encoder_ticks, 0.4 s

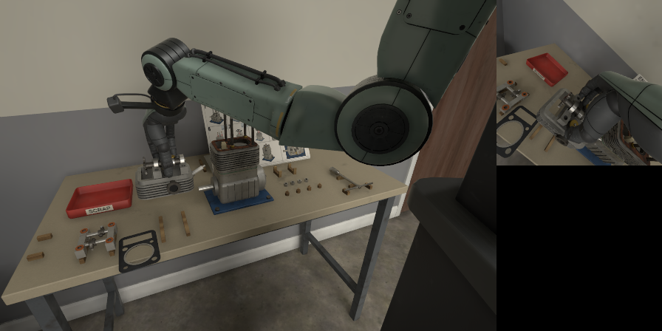R joints -68 6 99 -20 -75 34, 330 475 949, 0 -1 -100, 83 56 -1, 72, tips 20 10 149, 26 105 150, 7 97 150, -17 98 146. Torso joints 810. Base. Camera -214 221 1218, 89 7 -45, 8 -100 -1
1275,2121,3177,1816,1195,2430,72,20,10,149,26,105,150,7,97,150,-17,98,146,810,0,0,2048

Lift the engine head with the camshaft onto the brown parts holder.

1256,2102,3073,1788,1306,2498,56,21,53,140,27,80,147,6,83,147,-16,92,145,811,0,0,2048
